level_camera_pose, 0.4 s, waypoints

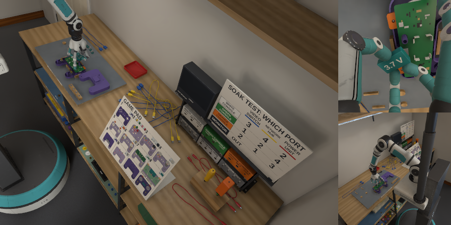R -388 1105 1242, 2 100 -1, -92 2 40, 25, tips 0 -21 132, 89 -29 145, 12 17 133, -12 17 133, -90 -29 145. Base. Camera 1983, 13 78 62, 99 -17 0
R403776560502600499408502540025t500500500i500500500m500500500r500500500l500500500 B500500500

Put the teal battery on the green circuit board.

R397776556502600500402502478010t500506497m500493497r500494497
